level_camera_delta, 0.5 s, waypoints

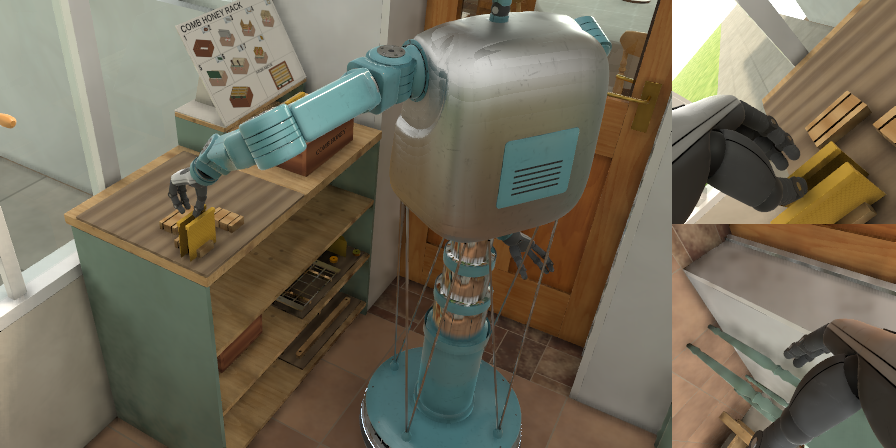R 599 1211 1478, 40 52 -75, 76 27 59, 96, tips 15 -12 123, 21 106 124, 4 106 125. L -312 900 1301, -6 100 3, 86 6 -51, 17, tips 15 -31 124, 24 -63 125, 6 -63 126. Base. Camera 1822, 2 58 81, 100 -3 0

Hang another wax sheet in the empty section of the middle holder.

R500500500 L501510500500501500495t500497501i499503501m500504500 B500500500
